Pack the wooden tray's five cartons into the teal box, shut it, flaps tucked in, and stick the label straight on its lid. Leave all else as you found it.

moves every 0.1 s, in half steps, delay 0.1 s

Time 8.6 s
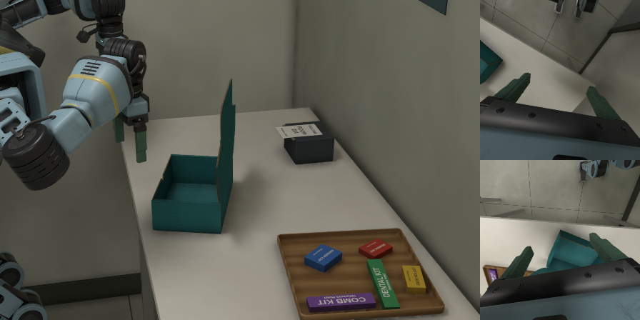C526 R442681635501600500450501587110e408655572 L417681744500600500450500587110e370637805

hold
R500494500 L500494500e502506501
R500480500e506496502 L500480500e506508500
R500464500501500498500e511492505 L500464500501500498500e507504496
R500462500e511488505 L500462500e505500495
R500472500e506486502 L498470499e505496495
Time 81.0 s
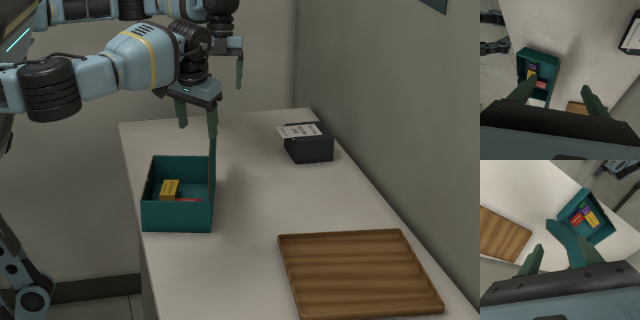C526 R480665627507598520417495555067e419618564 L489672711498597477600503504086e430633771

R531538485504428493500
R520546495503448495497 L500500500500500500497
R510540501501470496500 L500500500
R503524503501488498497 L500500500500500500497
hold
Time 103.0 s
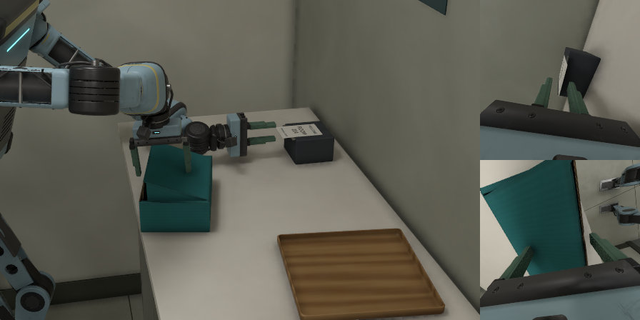C526 R457710668510600500400510500110e432631596 L529713738597500523500600500031e410690759

R494514500499500510500 L529502508
R496514501499500510500 L523500506
R498514499500498508500 L514500504
R498512499500500508500
R498510499500500506500
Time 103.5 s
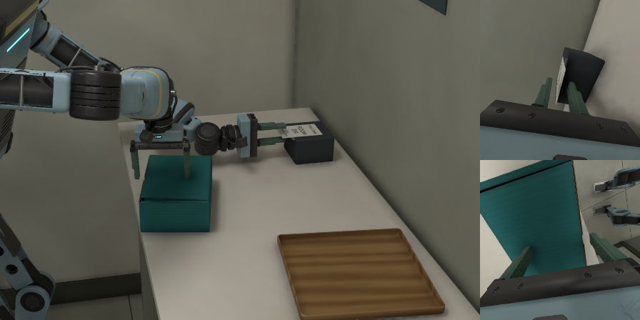C526 R456713668503600500400503499110e432634597 L535714739597500523500600500031e414687754

R498508499
hold
R498504499
R498492499
R504476501
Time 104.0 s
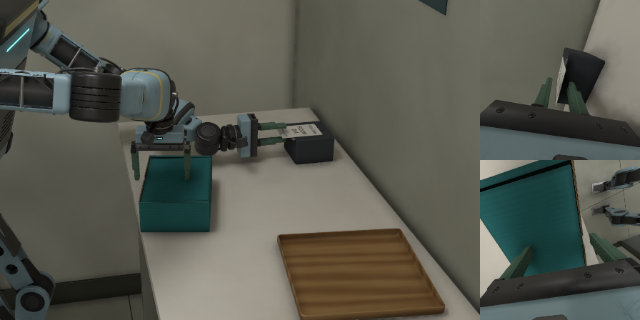C526 R456714668502600500400502500110e432635597 L535714739597500523500600500031e414687754

R527458501
R551452503500500500500e501476513
R571460504e502482523
R578470504501500498500e503492530
R562482502
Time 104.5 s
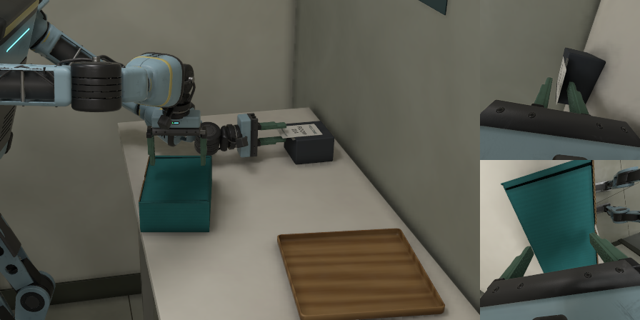C526 R467704668501600500400501500110e433630600 L535714739597500523500600500031e414687754

R541488501
R520496501
hold
R500500500
hold
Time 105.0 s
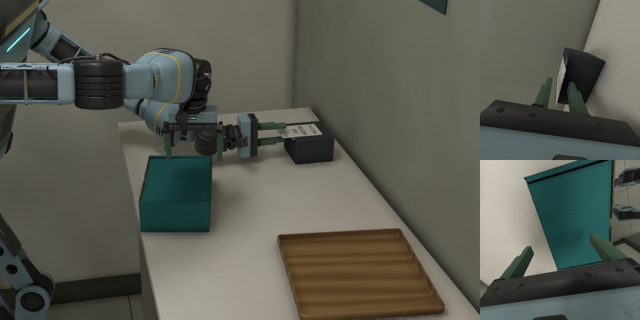C526 R475701668501600500400501500110e433631604 L535714739597500523500600500031e414687754

hold
hold
L500500500500500500470
hold
hold
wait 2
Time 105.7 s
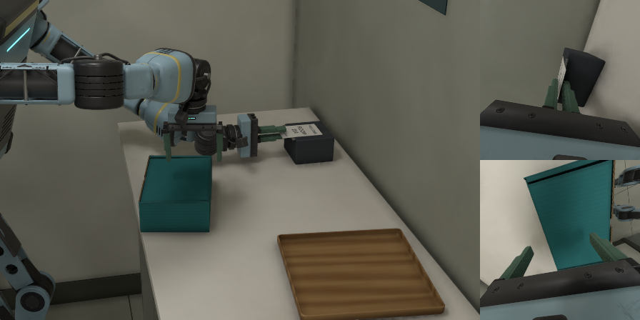C526 R475701668502600500400502500110e433631604 L535714739597500523500600500003e414687754

hold
L498496499
L496488499
L494482498
L490480497
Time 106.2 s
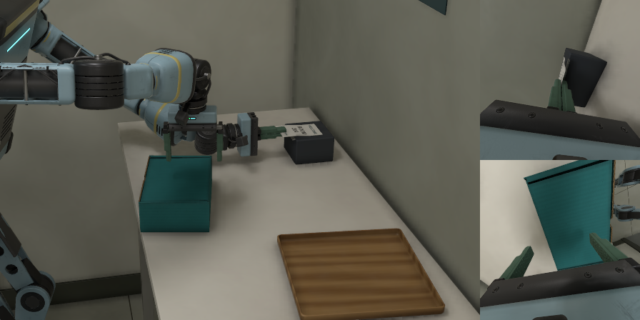C526 R475701668502600500400502500110e433631604 L535713739597500523500600499000e414687755

L494484498e497496518
L498494499
L501498498
hold
hold
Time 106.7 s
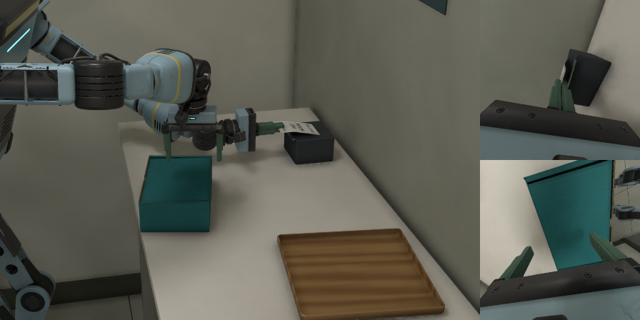C526 R475701668502600500400502500110e433631604 L534710738597500523500600500000e413687758

hold
R498500499500498500460 L500484500
R496502501500498500460 L497464497
R498500501500498500460 L478442488498502501500
R498500499500500500460 L457432476496504501500
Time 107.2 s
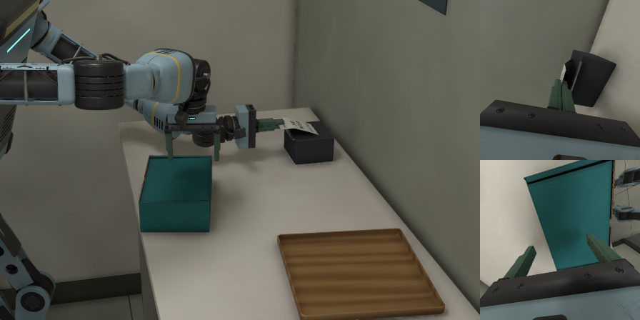C526 R475701668502600500400502499092e433631604 L533706738597500523500600500000e413686760

R498500499500500500460 L433434464496508499500e467500555
R500500500500500500460 L413444452499512498500e460502556
R500500500500500500460 L405454444504518493500e455504552
R500500500500500500466 L402464439511524489500e456504548
R500500500 L401478435519526492500e460500543
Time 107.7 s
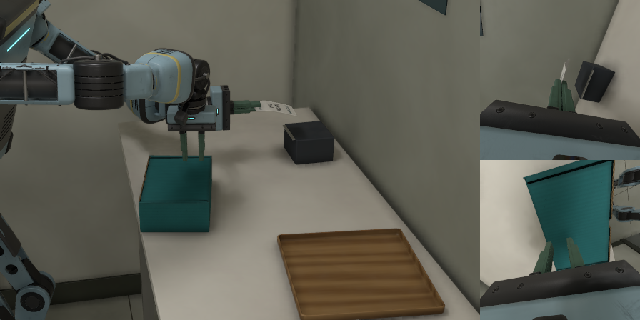C526 R474701668502600500400502498027e433631604 L517691729599500515501600498000e403687774

L400496432522522502500e467500533
L401514435519510515500e479508509
L402532439513496528500e488524482
L406540434508488531500e494540453
L409540428503486528500e496548431
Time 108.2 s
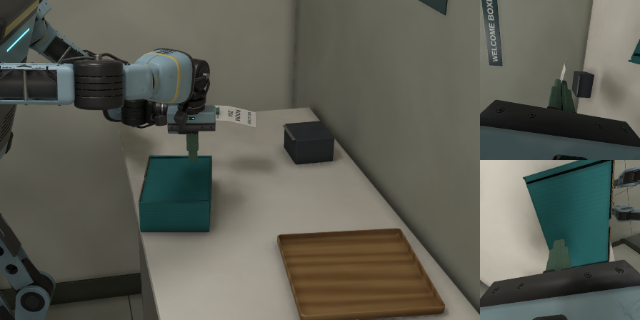C526 R474701668502600500400502498000e433631604 L490689712600503499497599513000e396689779

L418534418497488518500e493552417
L426530410492492506500e488550412
L437524403489496495500e484544413
L444516398488502484500e483538415
L452512398487506478500e483528423
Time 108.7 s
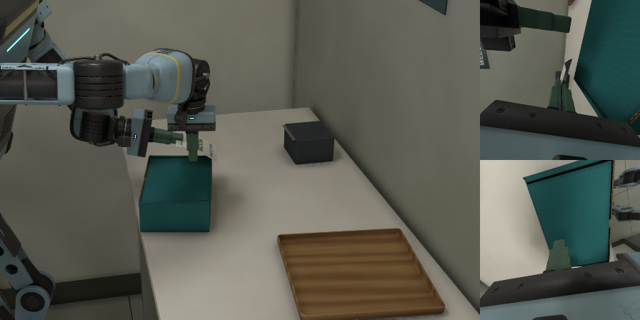C526 R474701668502600500400502498000e433631604 L466699688598519508481598510000e393702758

L461510405488506476500e487520430
L473506429491506479500
L483508454493506486500
L494504478
hold
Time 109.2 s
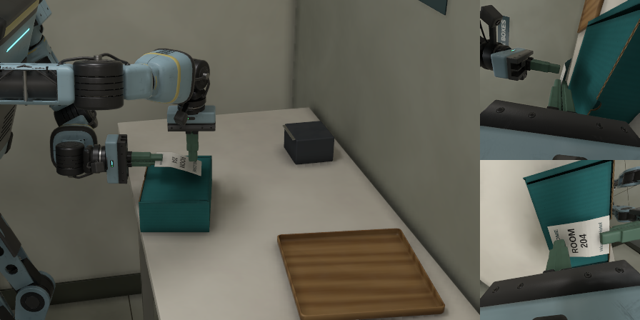C526 R474701668502600500400502498000e433631604 L456701667600501502499600500000e390707742

L500500500500500500500
hold
R500502500 L500502500
R500516500 L501514502
R500530500 L501526504500502500500
R500542500 L501532504
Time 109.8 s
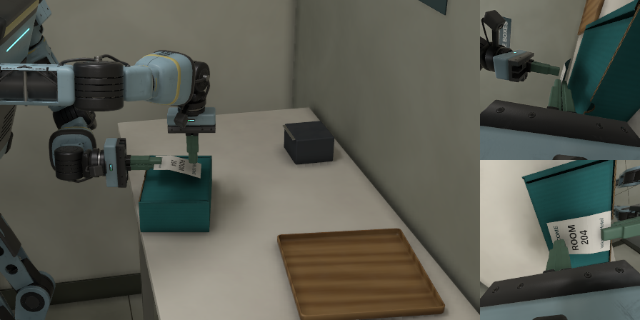C526 R474704668502600500400502498000e433631604 L456704666600500502500600500000e389707741

R500546500498500499500 L503530503
R500538500 L501518502
R500526500
R500520500e499504504
R500518500
